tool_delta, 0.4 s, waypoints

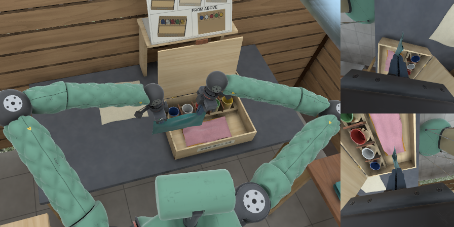R 218 1204 818, -20 98 -6, 29 0 -96, 2. L 44 1205 765, 20 98 6, -30 0 96, 2. Base. Camera 1450, 6 83 55, 100 -7 0

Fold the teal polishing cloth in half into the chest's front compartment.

R573521488500501500498 L428478517500499500498 B500500500
